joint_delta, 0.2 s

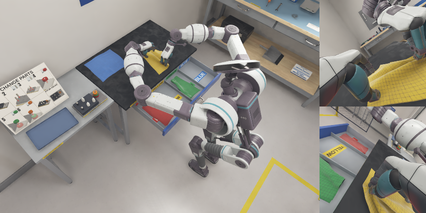R joints 126 48 -89 99 115 -62 -46, 729 -104 859, 1 1 -100, -1 100 1, 0, tips 19 50 154, 29 65 156, 5 56 152. L joints 117 20 -78 59 129 -59 -65, 906 -97 867, 0 -38 -92, -1 92 -38, 57, tips 22 -19 153, 30 -97 155, 6 -97 155. Torso joints 276. Base. Camera -5 928 2158, 31 -44 -84, -75 -66 7

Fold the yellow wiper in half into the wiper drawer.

Rt505532486i500476490m501495497 L499498500497499500499501t500500500i500500500 B500500500
